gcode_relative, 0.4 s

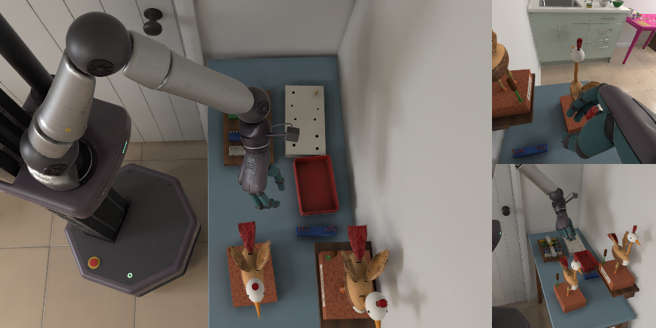R 546 90 1096, 52 -4 -85, -15 -99 -5, 25, tips 15 27 124, 24 66 125, 6 66 125, -10 40 66, -21 39 59. Base. Camera 569 -197 2178, -10 29 -95, 95 32 0

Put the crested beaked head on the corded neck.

G91 G1 X2.4 Y64.9 Z-33.5 A1.4 B-2.9 C16.0 S26.0
